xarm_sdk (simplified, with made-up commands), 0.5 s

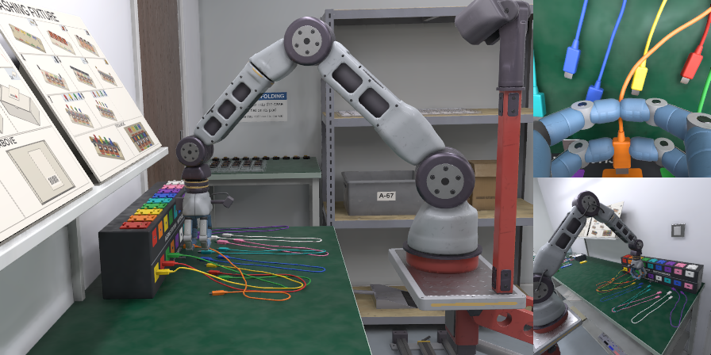R 856 -120 39, 0 0 -100, 2 100 0, 0, tips 19 -7 131, 18 5 131, -18 13 130, -18 -15 129. Base. Camera 656 1373 476, 2 -99 -17, -100 -1 -2
arm.set_servo_cartesian([855.9, -119.6, 39.0, 179.8, 0.2, 179.0])
arm.set_gripper_position(0)
arm.move_thumb(18.6, -7.3, 130.5)
arm.move_index(18.4, 4.6, 130.9)
arm.move_middle(-18.4, 12.5, 129.6)
arm.move_ring(-18.4, -14.5, 129.5)
base.move(0.0, 0.0, 0.0)

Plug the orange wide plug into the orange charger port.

arm.set_servo_cartesian([879.4, -119.4, 34.2, 179.8, 0.2, 179.4])
arm.move_thumb(18.5, 10.7, 116.2)
arm.move_index(18.4, -23.2, 106.8)
arm.move_middle(-18.4, -12.6, 110.8)
arm.move_ring(-18.4, 11.5, 111.3)
base.move(0.0, 0.2, 0.0)
